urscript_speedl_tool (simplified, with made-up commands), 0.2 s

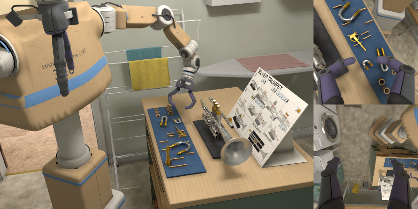R -199 215 596, 0 100 0, -17 0 99, 126, tips 0 -74 146, 0 74 147. L 72 678 1319, -30 85 -43, -94 -17 31, 47, tips 0 32 130, 0 -31 130. Base. Camera 784, -3 44 90, 100 6 0

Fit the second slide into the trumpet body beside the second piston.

right: speedl(in_tool([0.000, 0.000, 0.000, 0.00, 0.00, 0.00]), a=5)
right: rq_move(0)
right: set_thumb([0.000, 0.000, 0.000])
right: set_index([0.000, 0.000, 0.000])
left: speedl(in_tool([-0.047, 0.002, 0.035, -0.05, -0.95, -0.60]), a=5)
left: rq_move(160)
left: set_thumb([0.000, 0.000, 0.000])
left: set_index([0.000, 0.000, 0.000])
set_base([0.000, 0.000, 0.00])
